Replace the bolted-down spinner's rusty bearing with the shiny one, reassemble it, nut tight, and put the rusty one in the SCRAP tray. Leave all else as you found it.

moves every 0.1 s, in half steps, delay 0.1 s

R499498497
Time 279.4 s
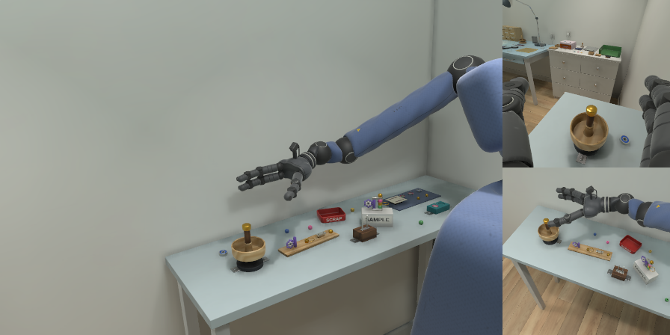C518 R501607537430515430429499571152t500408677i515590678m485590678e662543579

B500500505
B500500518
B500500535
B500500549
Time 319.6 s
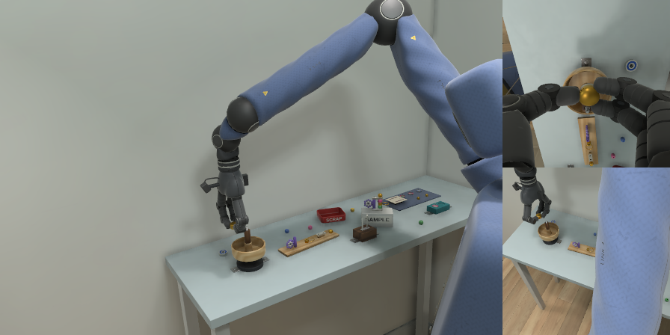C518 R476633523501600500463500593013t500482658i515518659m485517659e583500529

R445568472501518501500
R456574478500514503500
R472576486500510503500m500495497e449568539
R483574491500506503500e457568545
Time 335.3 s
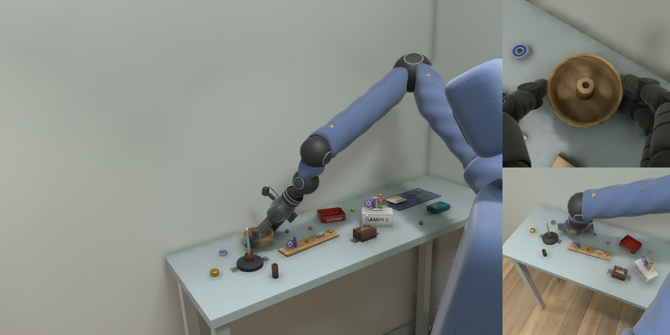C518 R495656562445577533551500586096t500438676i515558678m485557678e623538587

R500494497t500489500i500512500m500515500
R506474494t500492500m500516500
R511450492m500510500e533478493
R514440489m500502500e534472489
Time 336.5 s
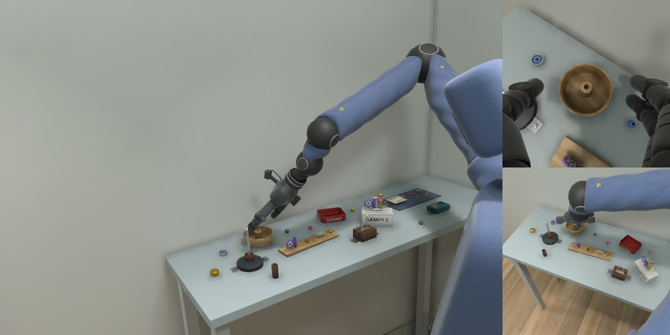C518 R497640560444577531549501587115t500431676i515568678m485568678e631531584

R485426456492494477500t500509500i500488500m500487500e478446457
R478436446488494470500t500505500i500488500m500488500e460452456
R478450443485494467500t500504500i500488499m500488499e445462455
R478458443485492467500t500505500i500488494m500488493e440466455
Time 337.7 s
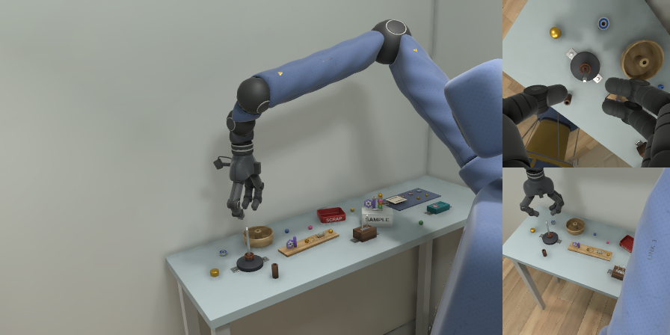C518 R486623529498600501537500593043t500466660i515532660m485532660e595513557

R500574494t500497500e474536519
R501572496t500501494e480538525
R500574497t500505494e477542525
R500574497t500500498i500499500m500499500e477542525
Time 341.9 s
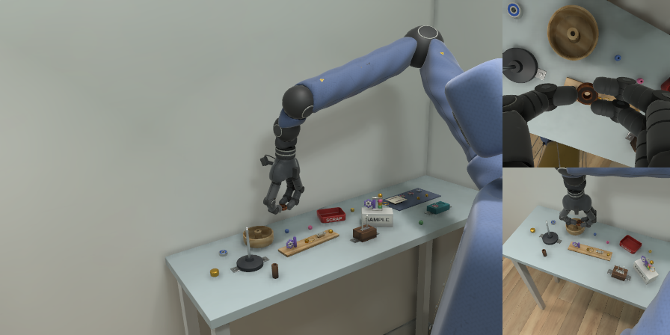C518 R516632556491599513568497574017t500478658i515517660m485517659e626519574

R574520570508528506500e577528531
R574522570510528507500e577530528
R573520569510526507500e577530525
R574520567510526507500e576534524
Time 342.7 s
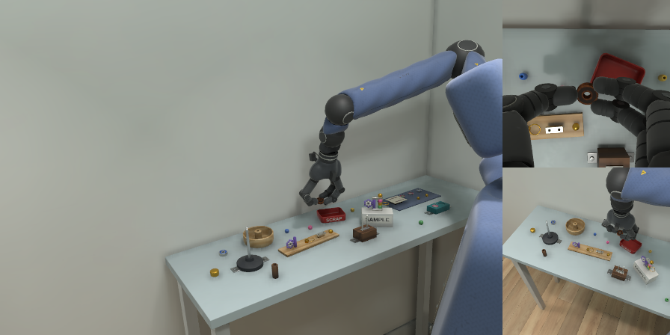C518 R549642588488595529592500540017t500478658i515517660m485517659e661533584

R520502517504508501500
R506498503
hold
hold
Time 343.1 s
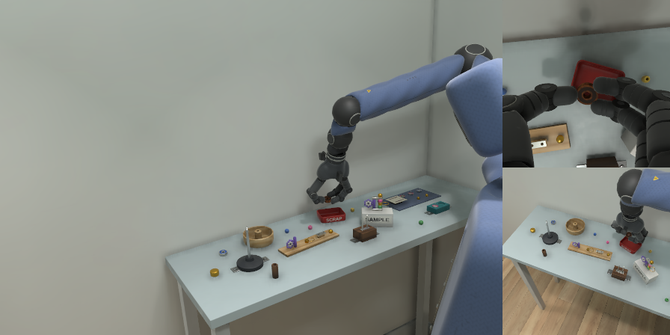C518 R554644593488594532594500533017t500478658i515517660m485517659e667535585

R499502499500508500500
R497508503500516500500
R497512506501520499500
R497514506501522499500
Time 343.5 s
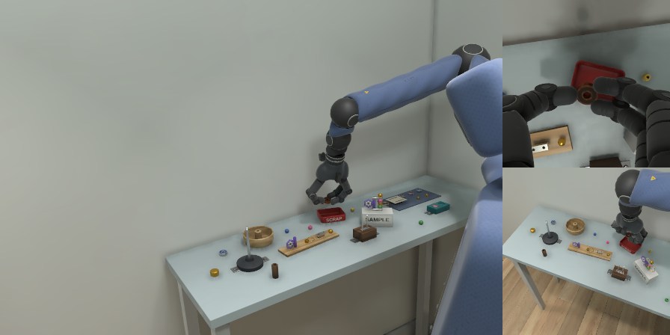C518 R554645594490594533596500527017t500478658i515517660m485517659e664535586

R497514506500524500500
R498516507500524500500
R498518507500524500500e473504504
R499522504501522501500e473504504
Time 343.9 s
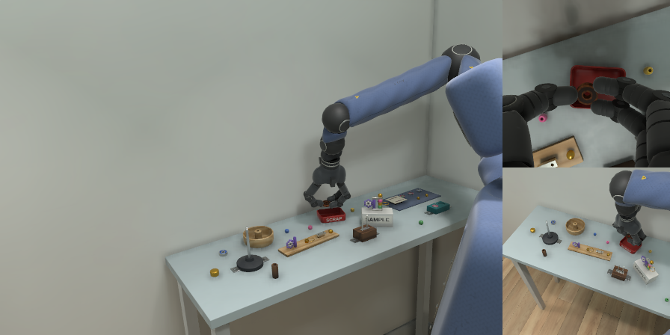C518 R554649596497594534600500510017t500478658i515517660m485517659e657535586

R499526501501514501500
R499528499500506500500
R501518499
hold
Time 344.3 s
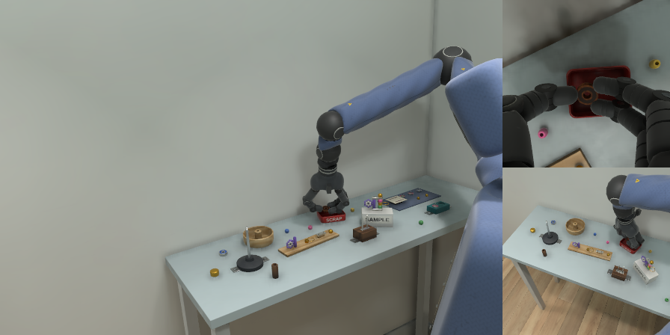C518 R554655597500594534600500499017t500478658i515517660m485517659e652536588

hold
R500500497500498500500t500503499i500497499m500498500
Rt500500499i500499500m500499500
R500500497500496500500t500498500i500501500m500501500
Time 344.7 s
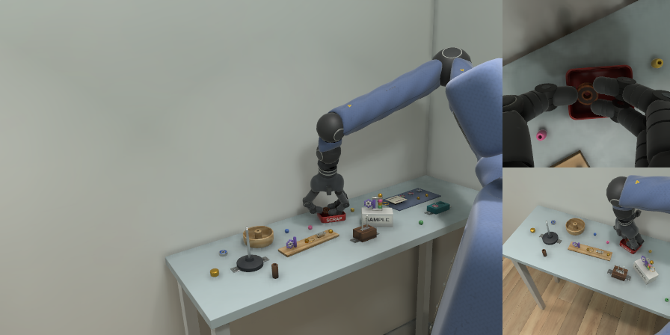C518 R554656597500594534600500499017t500478658i515517660m485517660e652537588

R500498497501494499500t500497500i500503499m500503499
Rt500496500i500504499m500504499
R499494496500496500500t500491502i500510500m500510500
R499472496t500488501i500511500m500512500
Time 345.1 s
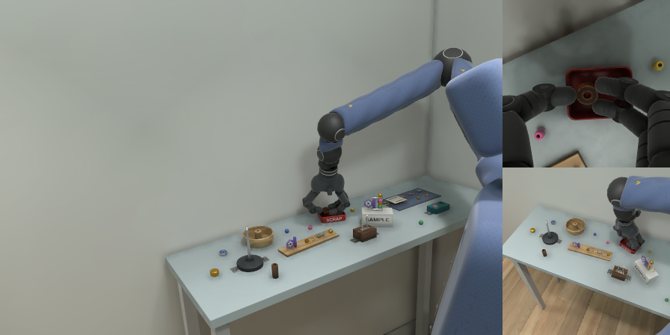C518 R554656597499594534600500502022t500476657i515520660m485520659e653537588

R496446493501496501500t500490501m500509500
R473434478506488506500t500498500i500504500m500504500e507472482
R448440464510478510500t500502500e496472482
R428466452514470514500e483486491
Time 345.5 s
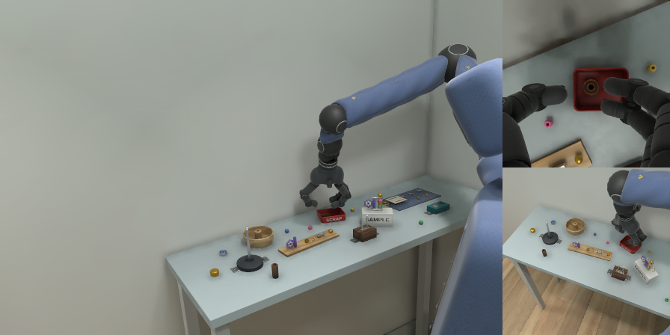C518 R551647595495593535600502507043t500465658i515531660m485530660e655533585

R420490447515466516500e476502501
R419502445517464517500e473508507
R417502444515462519500e476514510
R416502442514462517500e474516511
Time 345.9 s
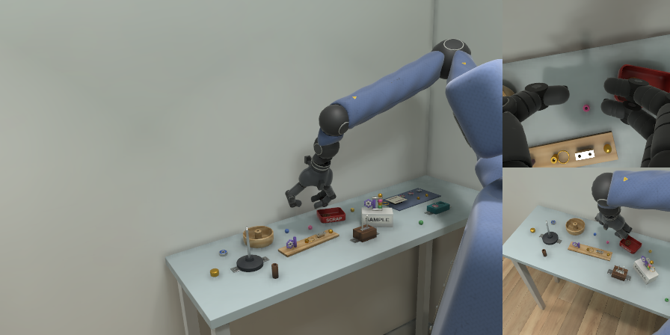C518 R533644585476587542594510532040t500468658i515531660m485530660e648530584

R413504442513460516500e470520512
R409502444508460509500e462520512
R409502444504460501500e452518508
R406500444500462492500e442510501
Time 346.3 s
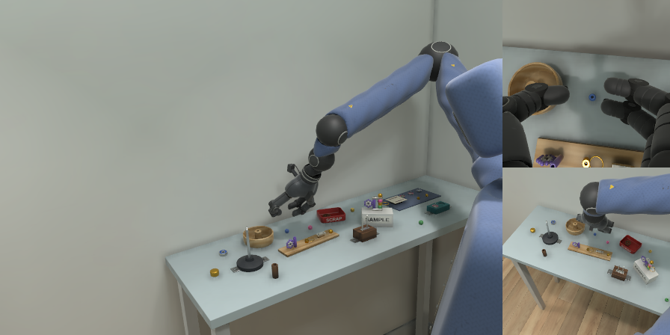C518 R514644574457581540580514558040t500468658i515531660m485530660e639531585

R407500445497462483500e428504492
R410498448493464476500e417498483
R416498451492468472500e408496475
R420498452492470472500e401496468
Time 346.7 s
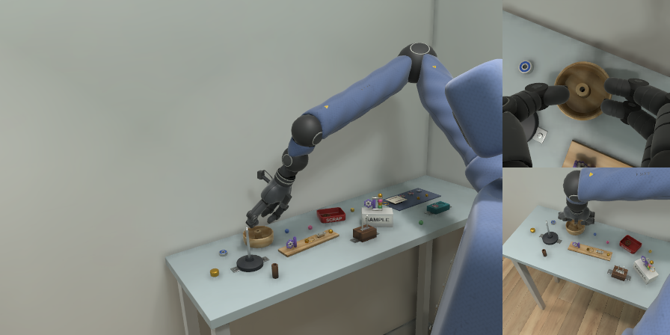C518 R493645562458587526562506578040t500468658i515531660m485530660e621530581

R420500452490470470500e394498460
R419498454490470470500e386498452
R423502455492470469500
R434512461492476469500
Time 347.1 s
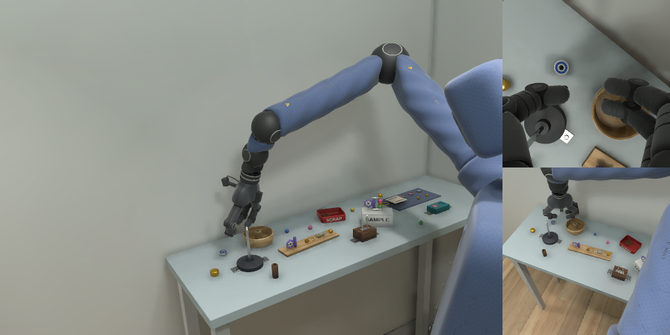C518 R476646552475596512544500590040t500468658i515531660m485530660e597528572

R448522470490482470500
R468524481490488476500
R485520490492494483500
R497512497497500491500
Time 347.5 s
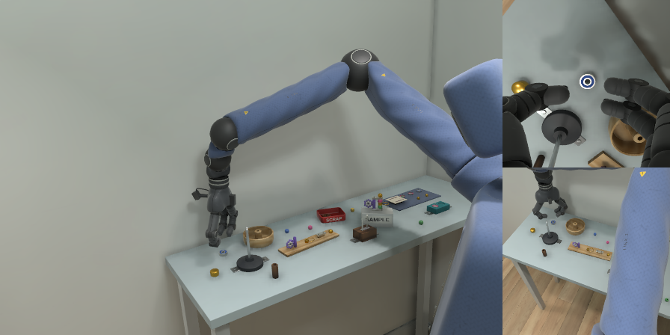C518 R464650546496600502530500596040t500468658i515531660m485530660e574531560

R500504497500500497500
hold
R500496497
R500500497
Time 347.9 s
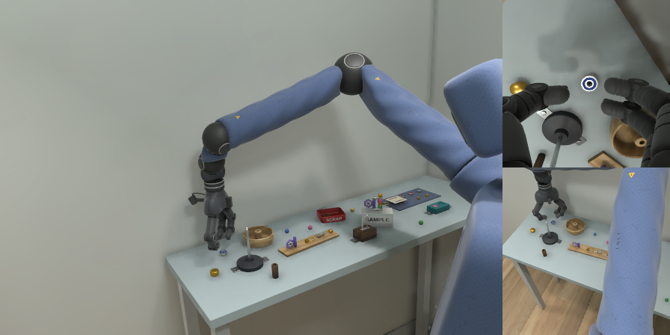C518 R464652546500600500529500596040t500468658i515531660m485530660e571532558

R503512500
R504528501
R504536501
R504538499
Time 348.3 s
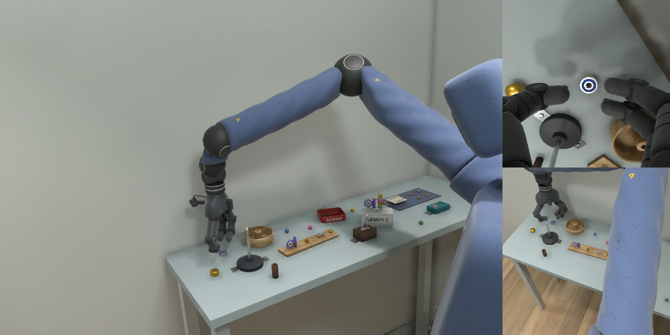C518 R464655546500600500529500596040t500468658i515531660m485530660e570534560

R503532497
R500520497
R500508497
hold
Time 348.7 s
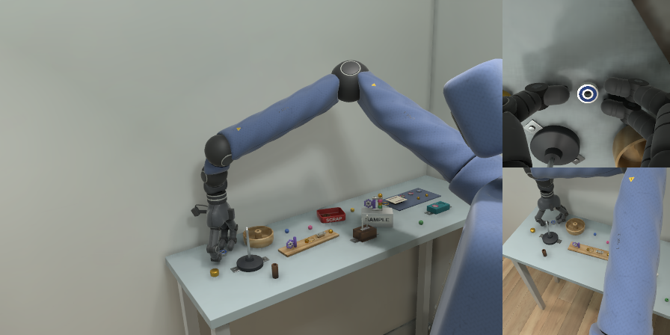C518 R465663546500600500529500596040t500468658i515531660m485530660e569538562

hold
Rm500501501
Rt500505501i500496501m500497501
Rm500496501
Rt500505500i500495500
Rt500503500i500495500m500495500
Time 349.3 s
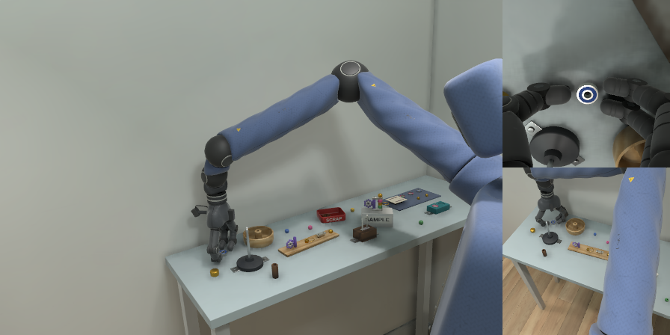C518 R465663546500600500529500596035t500471659i515528660m485528660e569538562

Rt500502500i500495500m500495500
Rt500502500i500495500m500495500
Rt500503500i500495500m500495500
Rt500503500i500495500m500495500
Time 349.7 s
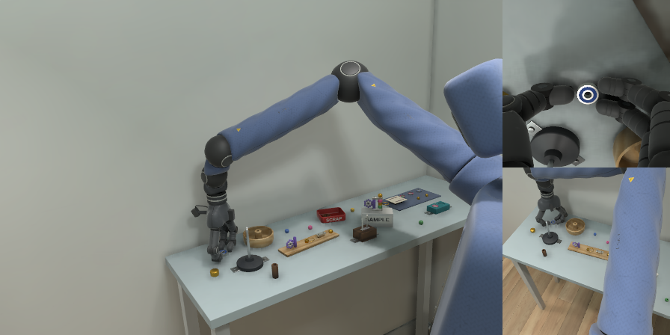C518 R465663546500600500529500596026t500474659i515523660m485523660e569538562

Rt500504500i500495500m500495500
Rt500504500i500495500m500496500
Rt500499500i500500501m500501500
Rt500501499i500499499m500499499
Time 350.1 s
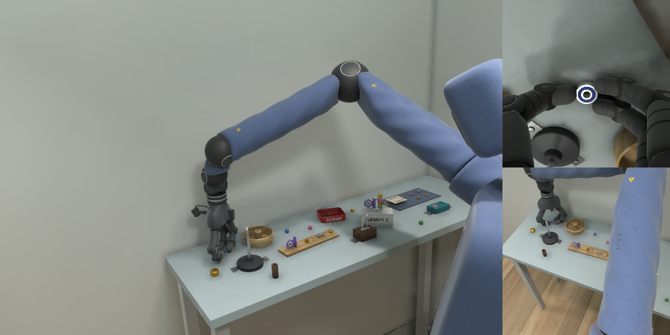C518 R465663546500600500529500596019t500477659i515518660m485518660e569538562

Rt500503498i500498498m500498499
Rt500504498i500497498m500497499
hold
R500492497t500505498i500496499m500496499
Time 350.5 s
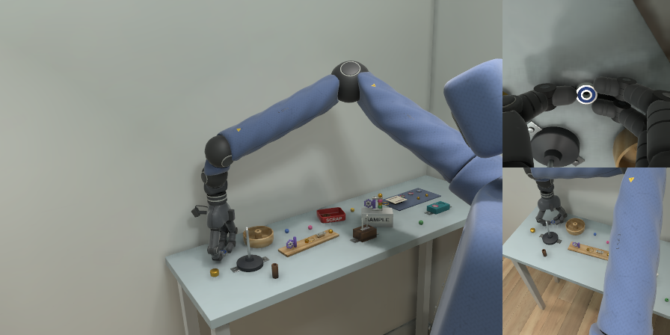C518 R465663546500600500529500596018t500477658i515518660m485518659e569538562

R500484497
R500476497
R503468497i500495498m500496498
R507448493
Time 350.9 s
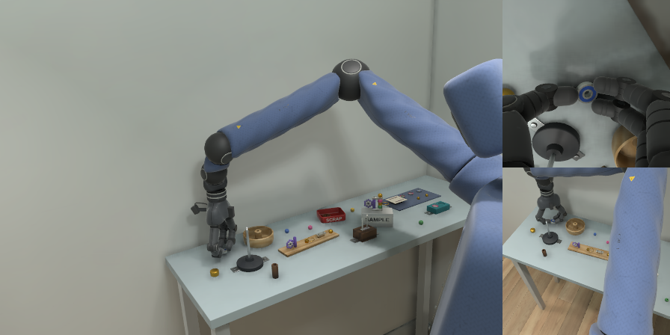C518 R465660546500600500529500596016t500479657i515518660m485518660e570537561

R514428486
R531416472500496500500e534450483
R549416458500494500500
R557418453501494499500
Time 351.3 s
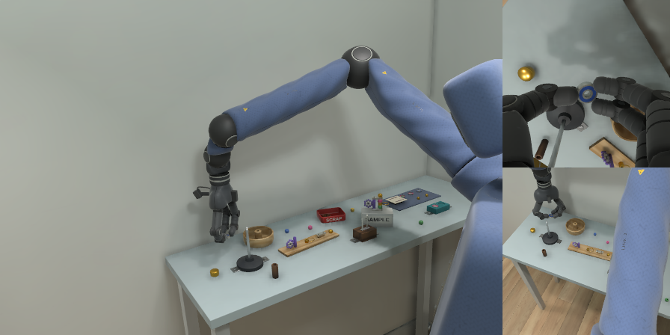C518 R470644542499600500527500596016t500479657i515517660m485518660e576528559

R560420453500494497500
R559424451499494499500t500502500i500495497m500495498
R557434453499494499500
R547464462
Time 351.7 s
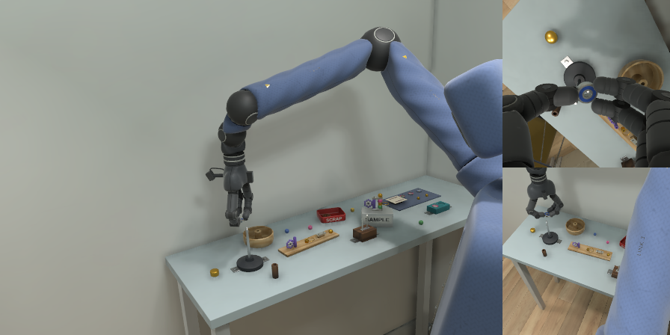C518 R483628532499600500523500597016t500479657i515517660m485518660e589517557

R531494472499498499500
R514506486499498499500
R503502494
hold
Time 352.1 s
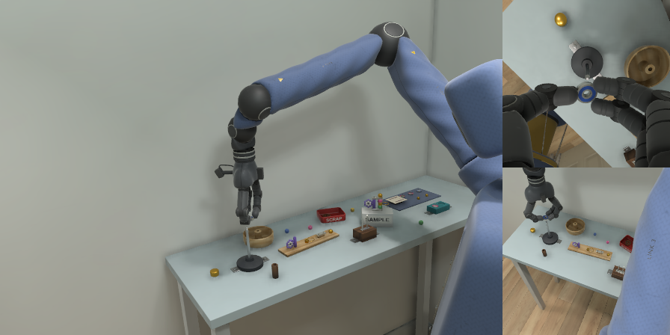C518 R488626528499600500521500598016t500478658i515517660m485517660e594514557

hold
R497502497506500497500
R494506497510500496500
R492506497513500496500
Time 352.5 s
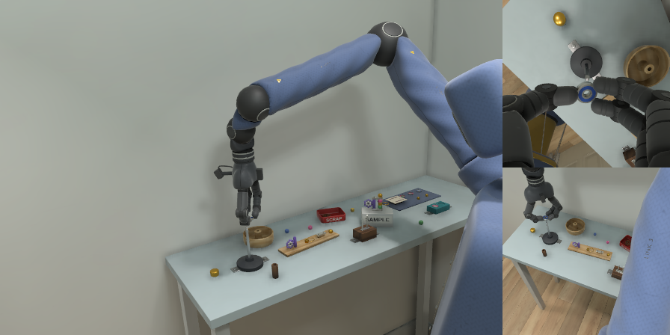C518 R488627528501600502521498598016t500478658i515517660m485517660e593514556

R493506498514500497500
R493506498514500497500
R493508498511500497500
R496512499509500497500
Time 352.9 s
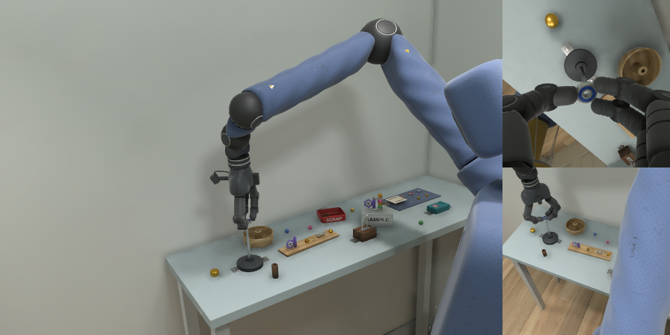C518 R486628528503599512521488597016t500478658i515517660m485517660e587511550

R499520499e485504493
R500522497503500500500
R500520497
R500526497
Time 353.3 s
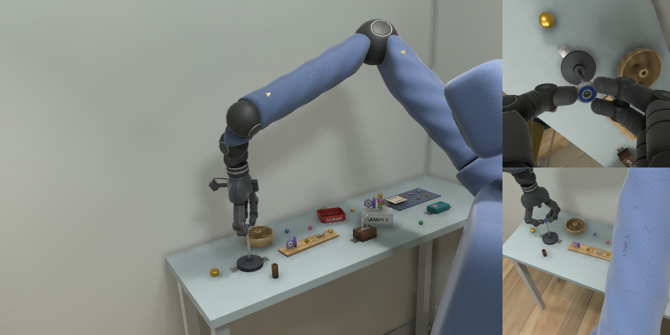C518 R486633528504599515521484597016t500478658i515517660m485517660e583512547

R500536497
R500550497
R500558497
R499562496
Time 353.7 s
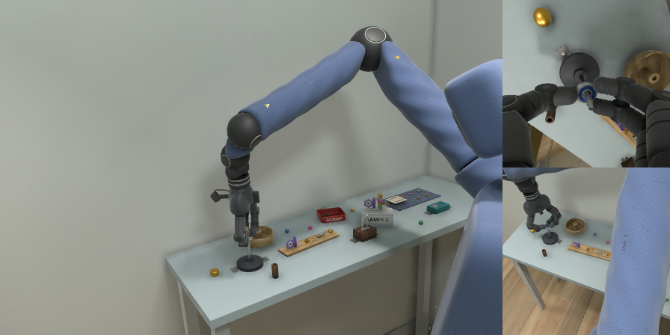C518 R486643528504599515521484597016t500478658i515517660m485517660e580516550

R499560496
R500544497
R500528497t500502500m500495496
R500512497
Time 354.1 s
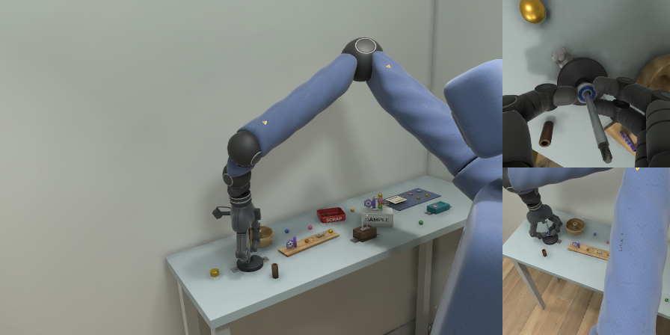C518 R486654528504599515520484597016t500478658i515517660m485517660e576523553

hold
hold
hold
R500498497500502500500t500501500i500498499m500497499
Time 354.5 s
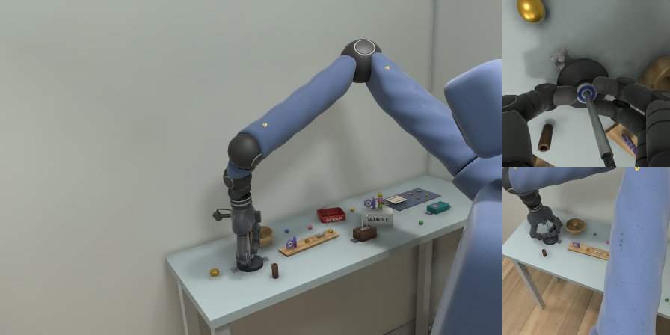C518 R486655528504599515520484597017t500478658i515517660m485517660e575524554

R500498497500504500500t500500499i500500501m500500501
R500498497500504500500t500499500i500502500m500502500
R500498497500504500500t500497500i500503500m500503500
Rt500496500i500504499m500504499
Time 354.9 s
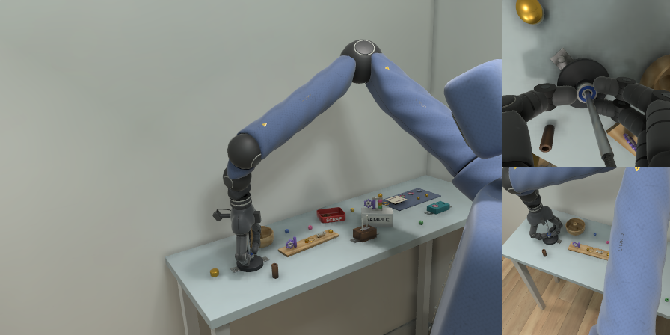C518 R486655528504599515523485596019t500477658i515518660m485518660e575524554

R499498499500504500500t500492500i500510500m500509500
Rt500487503i500517503m500516503
R500494497500504500500t500485511i500523516m500523516
R500470497t500475518i500525517m500525517e507484490
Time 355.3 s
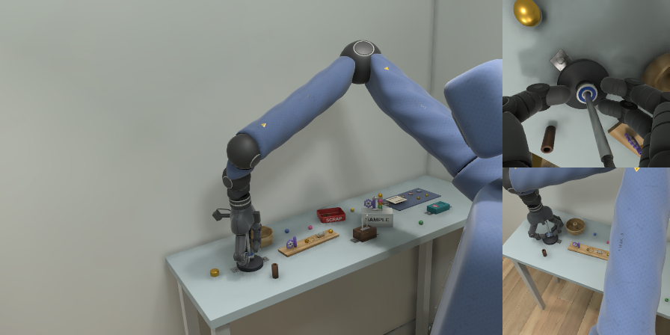C518 R486656528505599514525485596041t500467660i515530662m485530662e575524555

R500442497t500473514i500526513m500527513
R501418496t500472508i500526505m500525505
R501406496t500483501m500519501
R500400497t500492499m500511500
